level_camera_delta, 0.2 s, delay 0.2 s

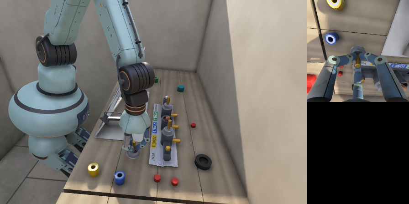R -29 448 426, 0 100 0, 46 0 89, 6, tips 0 -12 145, 10 6 146, -9 5 146. Base. Camera 521, 4 53 85, 100 -8 0

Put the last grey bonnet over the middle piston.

R546430537500500500494t500510496i486492492m514493492
